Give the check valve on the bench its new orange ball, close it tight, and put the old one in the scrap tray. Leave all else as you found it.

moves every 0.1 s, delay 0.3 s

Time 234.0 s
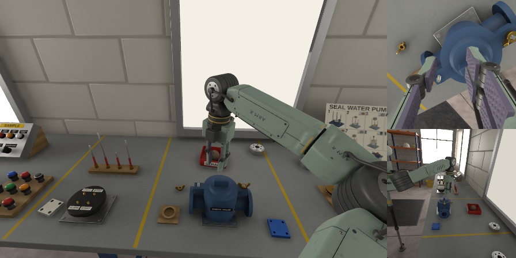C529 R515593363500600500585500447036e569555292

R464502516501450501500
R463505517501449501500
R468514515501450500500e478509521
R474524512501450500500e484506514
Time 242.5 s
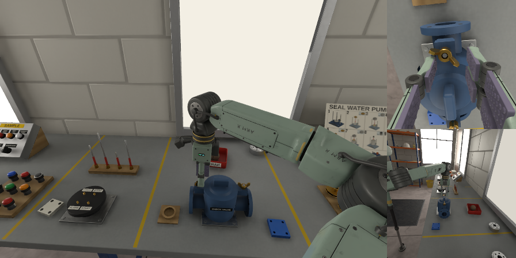C529 R505604356499600501515499599037e568552292

R514500513
R510496500
R503492491
R506494485
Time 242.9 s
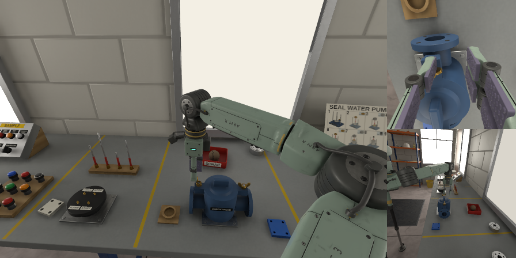C529 R501604363500600500515500599038e563552298

R512498484
R510504486
R502508488
R489507495
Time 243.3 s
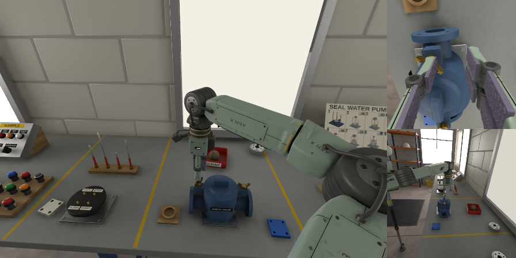C529 R504602361500600500515500599037e566551295

R480502504
R482500515
R490500523
R504501521
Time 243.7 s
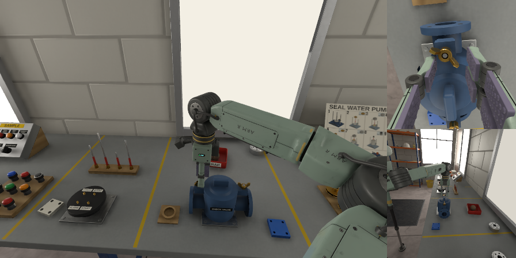C529 R505604356499600501515499599037e568552291

R513500514
R510496500
R503492491
R506494485
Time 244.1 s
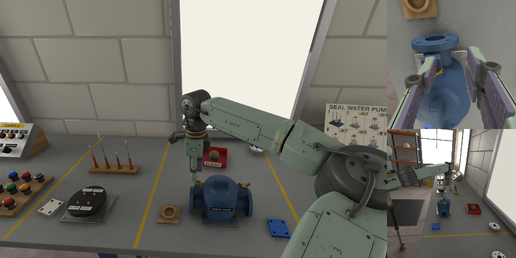C529 R501604363500600500515500599038e563552298

R512498484
R510504486
R502508488
R489506495
